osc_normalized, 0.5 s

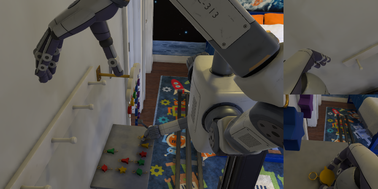R 302 -476 17, 46 -21 -86, -42 -91 0, 21, tips 15 20 125, 15 68 126, 7 43 74, -10 40 66, -21 39 59. L 413 369 921, 0 0 -100, -100 0 0, 96, tips 15 12 123, 21 -106 124, 4 -106 125, -13 -107 122, -28 -104 102. Base. Camera 310 763 1120, 1 -85 -53, -100 -1 0

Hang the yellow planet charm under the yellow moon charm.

[-0.003, 0.003, 0.016, 0.000, 0.000, 0.000, 0.94, 0.006, 0.065, -0.013, 0.011, -0.068, -0.017, 0.000, -0.003, -0.012, 0.000, 0.000, -0.014, 0.002, 0.000, -0.016, 0.000, 0.000, 0.000, 0.000, 0.000, 0.000, -1.00, 0.000, 0.000, 0.000, 0.000, 0.000, 0.000, 0.000, 0.000, 0.000, 0.000, 0.000, 0.000, 0.000, 0.000, 0.000, 0.000, 0.000, 0.000]
